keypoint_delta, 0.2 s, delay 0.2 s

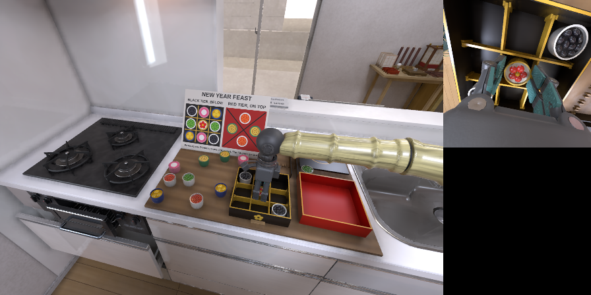R 151 592 494, 0 100 1, 31 -1 95, 53. Base. Camera 652, 0 61 79, 100 0 0

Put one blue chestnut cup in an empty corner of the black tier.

R494467500502499494498499506 B500500500
